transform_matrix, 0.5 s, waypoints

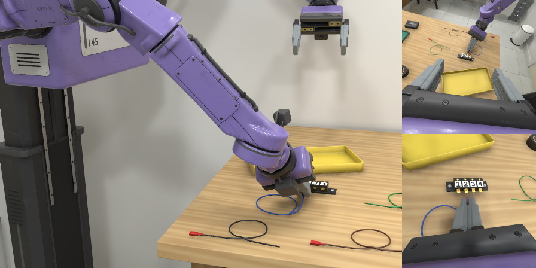R 602 -56 25, 12 75 -66, 94 13 32, 3. L 552 208 259, 20 -82 -54, -97 -23 0, 94. Camera 890 -1008 431, -45 85 -29, 89 46 -3
right matrix: -0.327 0.937 0.124 0.602 0.654 0.130 0.745 -0.056 0.682 0.325 -0.655 0.025; gripper: 0.003
left matrix: 0.121 -0.973 0.195 0.552 -0.523 -0.229 -0.821 0.208 0.843 -0.003 -0.537 0.259; gripper: 0.094

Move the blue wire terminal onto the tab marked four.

right matrix: -0.333 0.934 0.126 0.626 0.656 0.134 0.743 -0.048 0.677 0.330 -0.657 0.025; gripper: 0.000
left matrix: 0.123 -0.973 0.197 0.552 -0.523 -0.232 -0.820 0.210 0.843 -0.002 -0.537 0.258
